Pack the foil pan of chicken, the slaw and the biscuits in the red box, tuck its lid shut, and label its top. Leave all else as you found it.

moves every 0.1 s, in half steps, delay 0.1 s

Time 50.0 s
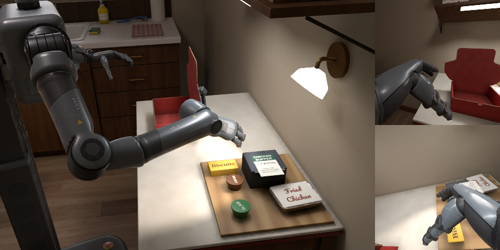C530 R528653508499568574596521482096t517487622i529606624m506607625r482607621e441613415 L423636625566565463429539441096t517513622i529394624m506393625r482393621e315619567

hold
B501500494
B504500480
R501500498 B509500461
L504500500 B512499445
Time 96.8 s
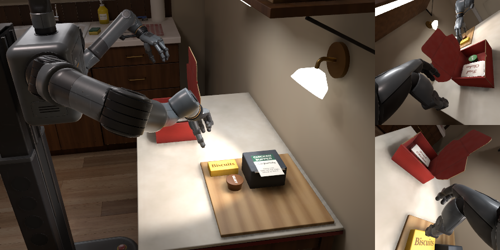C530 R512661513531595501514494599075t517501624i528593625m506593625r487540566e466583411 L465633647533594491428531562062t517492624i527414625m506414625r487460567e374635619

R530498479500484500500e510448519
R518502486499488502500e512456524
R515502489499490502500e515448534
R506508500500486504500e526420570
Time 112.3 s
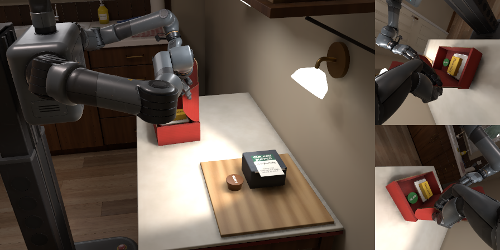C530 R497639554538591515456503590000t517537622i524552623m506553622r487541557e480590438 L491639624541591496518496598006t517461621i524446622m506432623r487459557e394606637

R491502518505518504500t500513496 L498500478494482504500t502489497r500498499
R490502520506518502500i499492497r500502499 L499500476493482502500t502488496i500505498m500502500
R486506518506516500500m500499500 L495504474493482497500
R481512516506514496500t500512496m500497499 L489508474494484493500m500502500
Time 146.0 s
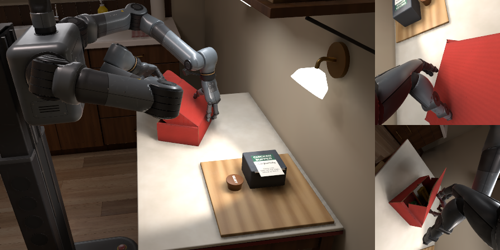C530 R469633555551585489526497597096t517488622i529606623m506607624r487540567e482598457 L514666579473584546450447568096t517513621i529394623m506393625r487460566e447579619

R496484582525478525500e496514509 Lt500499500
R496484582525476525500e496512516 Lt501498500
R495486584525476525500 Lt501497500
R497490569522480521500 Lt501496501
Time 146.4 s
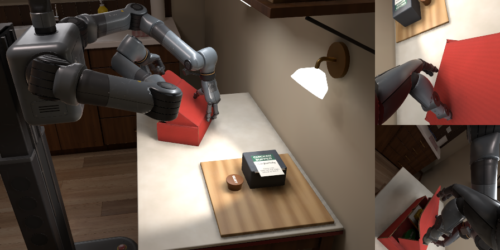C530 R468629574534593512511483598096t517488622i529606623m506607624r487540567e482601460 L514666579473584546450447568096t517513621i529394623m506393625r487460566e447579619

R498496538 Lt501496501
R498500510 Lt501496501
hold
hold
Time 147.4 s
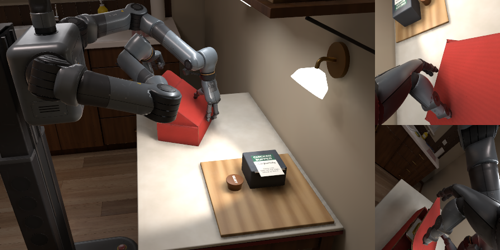C530 R467628582526594521506477597096t517488622i529606623m506607624r487540567e481604463 L514666579473584547450447568096t517511622i529394623m506393625r487460566e447579619

hold
R498500499 Lt502497500
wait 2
Lt502497501
hold
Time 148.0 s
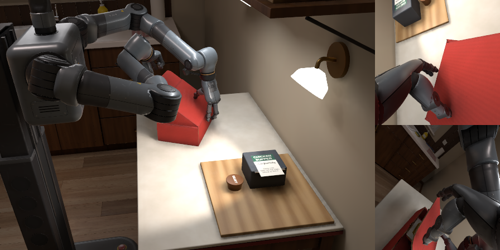C530 R467628582526594521506477597096t517488622i529606623m506607624r487540567e481604463 L514666579473584546450447568096t517510622i529394623m506393625r487460566e447579619

hold
Lt502497501
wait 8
Lt503498501
hold
hold
R500500500
Lt502498500
hold
hold
hold
L498502499t502498501
hold
hold
hold
hold
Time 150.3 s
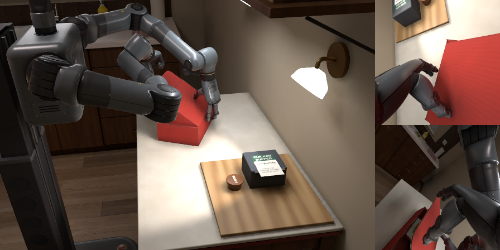C530 R467628582526594521506477597096t517488622i529606623m506607624r487540567e481604463 L514666579473584546450447568096t517510622i529394623m506393625r487460566e447579619

hold
Lt502498500
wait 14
R502504501
R505528504
R506554511
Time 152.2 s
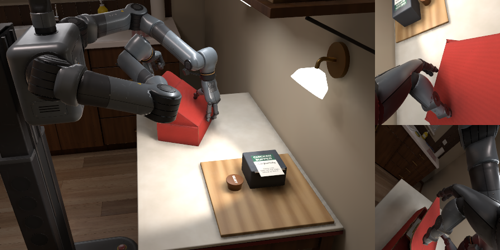C530 R467629582526594521506477597096t517488622i529606623m506607624r487540567e481604463 L514666579473584546450447568096t517510622i529394623m506393625r487460566e447579619

R490568513
R473572515
R464576514 Lt499503500
R465578512e476544512 Lt498504500
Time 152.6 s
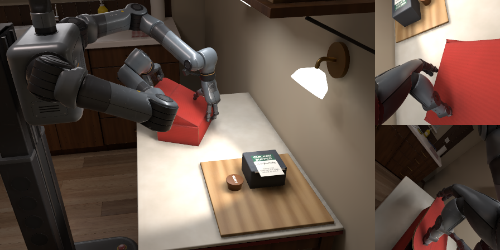C530 R464644585526594521506477597096t516487622i529606623m506607624r487540567e478612465 L513666579473585546450447568096t519508622i529394623m506393625r487460566e446579620

R471578508e476542508 Lt498504500
R479578505t502501500e475542503
R483574504e476538501
R490568503e479534498
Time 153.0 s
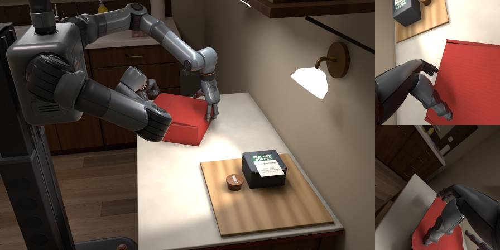C530 R459661587526594521506477597096t516487622i529606623m506607624r487540567e473621467 L513666579473585546450447568096t517513622i529394623m506393625r487460566e446579620

R496562500e480530496
R498560499t503501501e481528495
R501560498e479528494
R505558498t504501500e480528492
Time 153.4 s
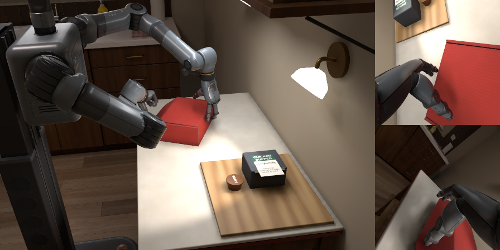C530 R457674587526594520506477597096t516486621i529606623m506607624r487540567e468627467 L513666579473585546449447568096t517513622i529394623m506393625r487460566e446579620

R507548498t502502500e481524493
R508540497e485518494
R507522498t498501500
R508510497t498501500
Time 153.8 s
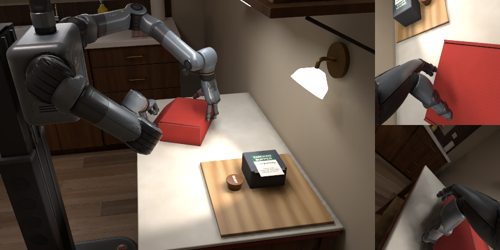C530 R457683587526594520507477597096t520488622i529606623m506607624r487540567e465631467 L514666579473585546449447568096t517513622i529394623m506393625r487460566e446579620

R515500495t497502500
R524492492
R531482493t496502500
R531474493t495503500 Li500502501
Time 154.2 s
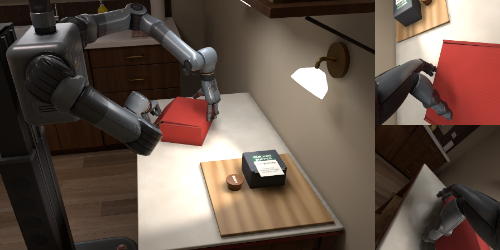C530 R460683586526594521507477597096t521490622i529606623m506607624r487540567e465631465 L514666579474585546449447568096t517513622i529392623m506393625r487460566e446579620

R527464491t494503500
R522454493t493502500 Li500503501
R516452498
R511452498t495501500 Li500504501
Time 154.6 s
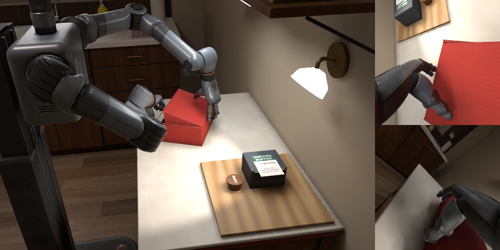C530 R465675585526594521507476597096t518491622i529606623m506607624r487540567e469627463 L514666579474585546449447568096t517513622i529392623m506393625r487460566e446579620

R507454498e522470500
R507460498500502500500e517474500
R509476499500512496500 Li500504502
R510488497497522492500
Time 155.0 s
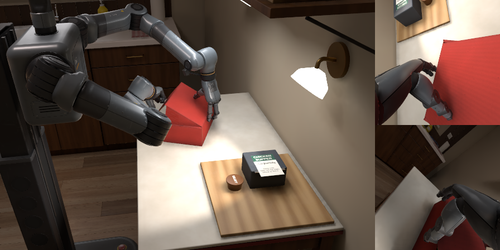C530 R466667584527594520509476597096t516492622i529606623m506607624r487540567e472622463 L514666579474585546449447568096t517513622i529393623m506393625r487460566e446579620

R511492498497528490500
R514492497497530490500t501498500 Li499505502
R515494495497532490500t502496500m500498501
R515494495500532489500t503495500
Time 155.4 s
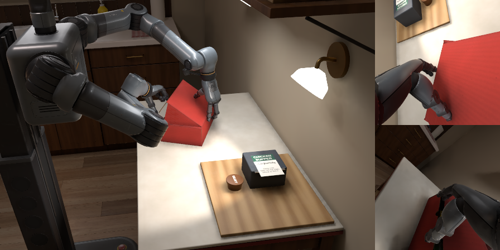C530 R468665584536592512527477594096t515491622i529606623m506609624r487540567e470625467 L514665578474585546449447568096t515514622i529394623m506393625r487460566e447579619

R514492497500532489500
R514490497498534489500e486506535 Lt503498501
R514494497497534490500m500499500 L494504504498500499500
R511496498497530490500 Lt503498501
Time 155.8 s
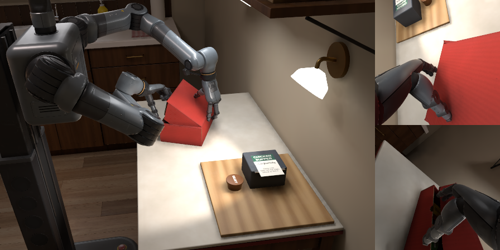C530 R472664583545589501547476585096t517487622i529606623m506607625r487540567e466628473 L514665578474585546449447568096t515514621i529394624m506393625r487460566e447579619

R507496498498518493500
R503498499 Lt503497501
Li500503501
Rm500501500 Lt504497501
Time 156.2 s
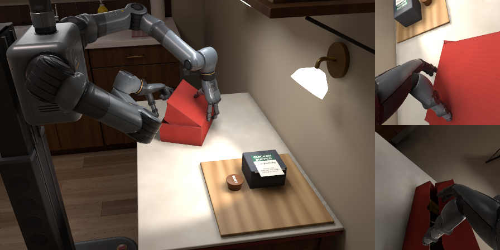C530 R473663582548588495555475580096t517487622i529606623m506606625r487540567e464629478 L514666578474585546449447568096t516514621i529394624m506393625r487460566e447579619

hold
hold
Lt504496502i500502501
Rm500502500
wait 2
Rm500503500
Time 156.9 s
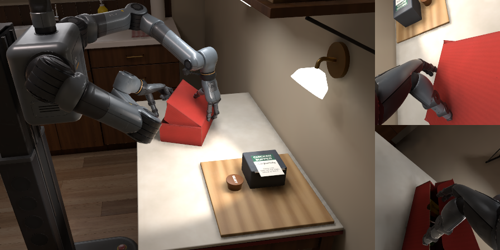C530 R473664582548588495555475580096t517487622i529606623m506606625r487540567e464629478 L514665579474585546450447568096t517513622i529394623m506393625r487460566e447579619

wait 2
Lt504496501
Rm500503499
hold
Rm500504499
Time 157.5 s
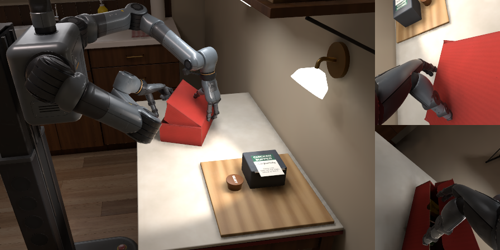C530 R473664582548588495555475580096t517487622i529606623m506606625r487540567e464629478 L514665579474585546450447568096t517513622i529393623m506393625r487460566e447579619

Li500504501
Rm500504499
hold
Rm500504499 Lt503495501
R500502500 L494506504494500498500
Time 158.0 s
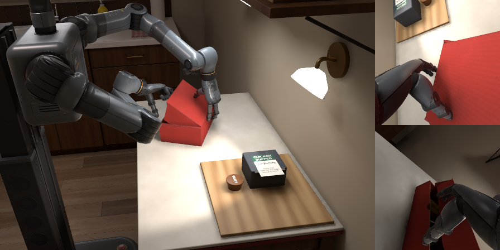C530 R473664582548588495555475580096t517487622i529606623m506606625r487540567e464629478 L514665579474584547450447568096t517513621i529394623m506393625r487460566e447579619

R497510501502502501500m500504499 L491510507490502494500
R497516503 L488512508487502490500
R497516503500500500500 L488514508485502490500
R495516502 L490516509482502491500i499506502
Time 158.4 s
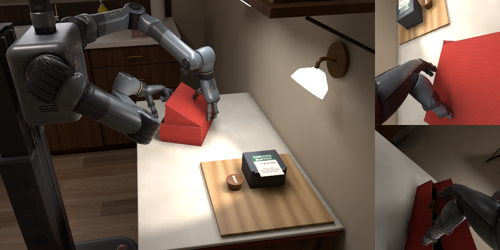C530 R472666582547588495556475579096t517487622i529606623m506607624r487540567e463630478 L513666579477588542448452571096t519512622i529393623m506393625r487460566e444579622

R495516502 L490516509484502492500t500496501i499507502
R495516502 L490516509484502492500t498496501i499508502
R495516502 L492516510484502492500i499509502
R497510503502498501500 L492518510484502492500t497495501i499509503
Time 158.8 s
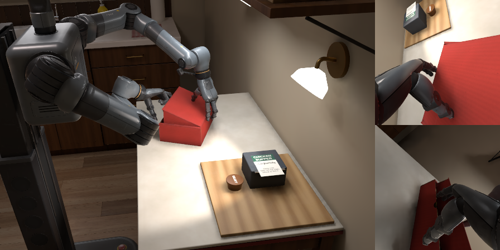C530 R471670583547588495555475580096t517487622i529606623m506608624r487540567e462631479 L513667580484593533445463575096t521513622i529395624m506393625r487460566e439580626

R497500503501494503500m500502500 L491518512484502492500t496495501i499511503
R495490502502484505500e517488483 L491518512486504492500t495494501i499511503
R490482505505472508500m500502500 L494520510487504490500i499510502
R484478507504460512500 L495520509485502490500t495494501
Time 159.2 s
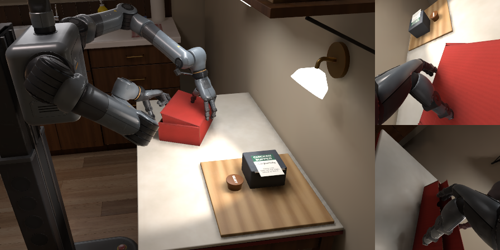C530 R469670583546589498550476583096t517487622i529606623m506608625r487540567e463630477 L512668580489596526444473578096t520513621i529398625m506393625r487460566e435581629

R480476507505452515500 L495520509482504491500
R474476507504448517500m500499500 L494520510484504492500i499508502
R474478507504450517500m500498500e535460466 L494518510486502492500t498497500i499509502
R482482508504464512500 L494516510488502493500
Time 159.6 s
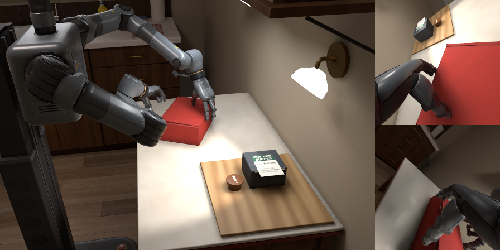C530 R464666585535593514522477595096t517487622i529606623m506609624r487540567e469625468 L512670580496599515443485581096t516510622i528401625m506393625r487460566e430582631

R492490505502484507500 L494518510491502495500i499508501
Rm500499500 L494520510493502495500t499496501i499507501
hold
Li499505501
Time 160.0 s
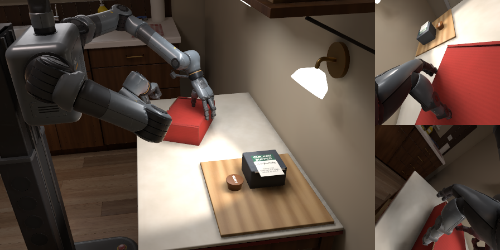C530 R461663585527594521507476597096t517487622i529606623m506608624r487540567e473621466 L512670580500599511443491581096t516512621i528403625m506393625r487460566e428583633

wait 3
Lt499496501
R503502508 Li499506501
hold
hold
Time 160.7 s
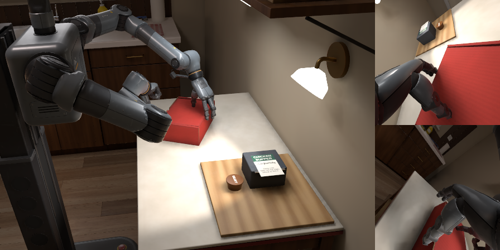C530 R461663586526594521508476597096t517487622i529606623m506607624r487540567e473621466 L512670581500599511443491581096t517511622i528402625m506393625r487460566e428583632

Lt500497500
Li499507501
hold
Lt500496501
Li499507502
hold
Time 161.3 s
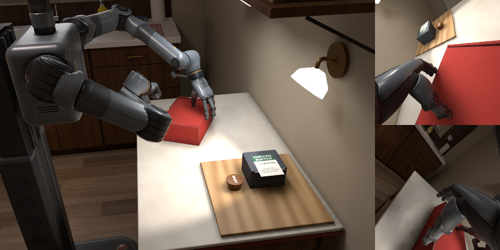C530 R461663586526594521507476597096t517487622i529606623m506607624r487540567e473621466 L512670581500599511443491582096t517511621i528402625m506393625r487460566e428582632

L492520510
hold
Li499506501
hold
Li499505501
hold
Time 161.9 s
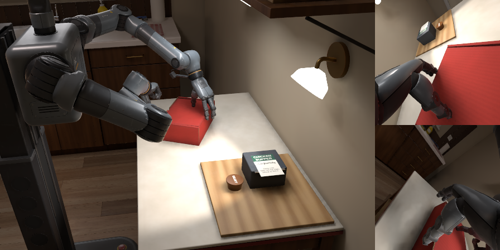C530 R461663586526594521507476597096t517487622i529606623m506607624r487540567e473621466 L512670581500599511443491582096t517511622i528401626m506393625r487460566e428582633

hold
Li500505501
hold
Li500504501
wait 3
R501502503 Li500504500
Li500503500
Lt500497501
hold
Li500504501
hold
Li500504501
Li500505501
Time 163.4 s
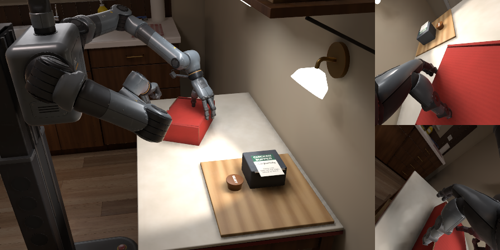C530 R461663586526594521508476597096t517487622i529606623m506607624r487540567e473621466 L512670581500599511443491582096t517511622i528402625m506393625r487460566e428582633

Lt500497500
Li499506501
hold
Lt501497501
Li499507502
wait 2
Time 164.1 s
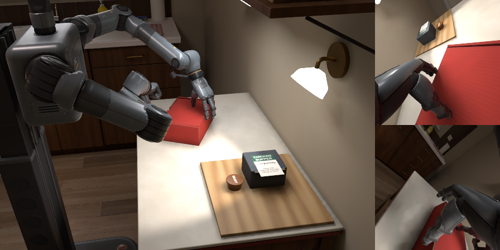C530 R461663586526594521508476597096t517487622i529606623m506607624r487540567e473621466 L513670581500599511443491582096t517512621i528402626m506393625r487460566e428582633

Li499507501
Li499506501
Lt500496501
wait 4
Lt500497500i499505501
hold
hold
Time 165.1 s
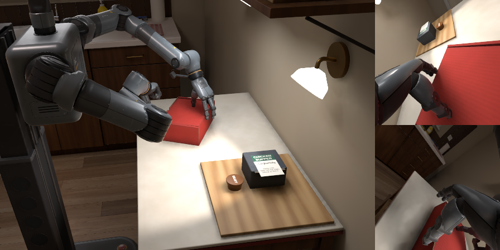C530 R461663586526594521507476597096t517487622i529606623m506607624r487540567e473621466 L512670581500599511443491582096t517511622i528402626m506393625r487460566e428582633

Lt500496501
hold
Li499505501
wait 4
Re500500500 L493522508i500504501e484530507
Le475552510
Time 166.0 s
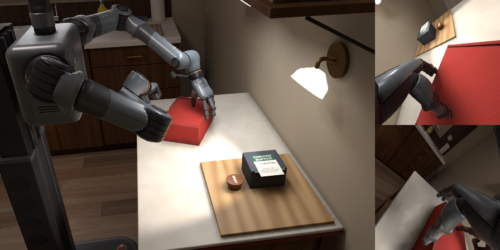C530 R461663586526594521507476597096t517487622i529606623m506607624r487540567e473621466 L512670581500599511443491582096t517511622i528402626m506393625r487460566e428582633

L492522505494502500500e473554509
Li500504501e474556505
Li500503501e473560502
L492524505i500503500e472562500
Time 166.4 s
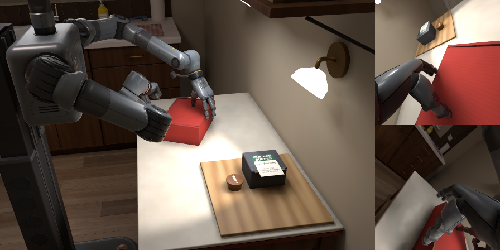C530 R461663586526594521507476597096t517487622i529606623m506607624r487540567e473621466 L512670581500599511443491582096t517511622i528401625m506393625r487460566e425592634

Le472568495
L492524503t501496501i500503500e473568492
Li500505501e473568487
Le472572483
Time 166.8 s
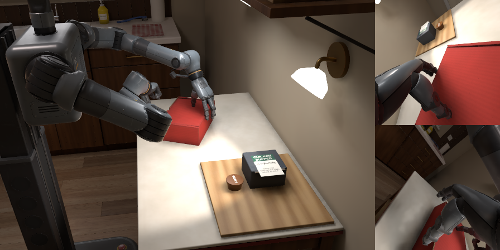C530 R461663586526594521507476597096t517487622i529606623m506607624r487540567e473621466 L513670581500599511443491581096t516511622i528402625m506393625r487460566e421605632

L492524503i499505502e474562484
Lt502496501i499506502e482536491
Li499505501
Li500503500
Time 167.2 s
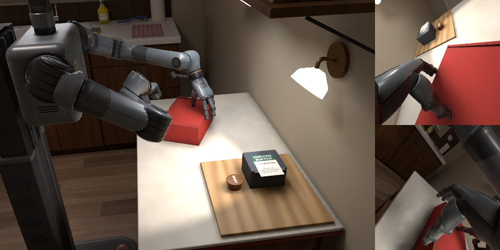C530 R461663586526594521507476597096t517487622i529606623m506607624r487540567e473621466 L513670581501599511443492581096t516512621i528401626m506393625r487460566e418615629

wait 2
Lt503496501i500502500
hold
Li500503501
hold
L492522503492502499500i500504501
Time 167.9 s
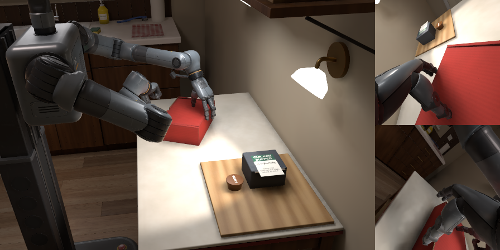C530 R461663586526594521508476597096t517487622i529606623m506607624r487540567e473621466 L513670581500599511443491581096t517511622i528401625m506393625r487460566e418615629

Lt503496501
R503500493t500509501i499492501m500496500 L492522503i500505501
R507496455503498497500t500509501i499491501m500494500 L495512502
R511492416507498494500t500511501i499490501m500492500 L497504501t503496501
